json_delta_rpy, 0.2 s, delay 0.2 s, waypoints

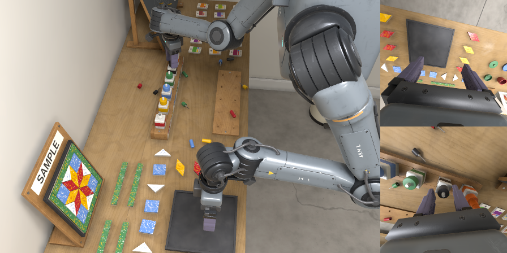R 435 -453 96, 0 0 -100, 48 -88 0, 43. L 220 290 209, 0 0 -100, 0 100 0, 94. Base. Camera 218 822 1119, 7 -67 -74, -99 -11 0

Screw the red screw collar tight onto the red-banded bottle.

{"right": {"position": {"x": 0.9, "y": 0.0, "z": 4.7}, "rotation": {"roll": 0.0, "pitch": 0.1, "yaw": 43.6}}, "base": {"forward": -0.7, "left": -0.2, "turn_left": 0.0}}
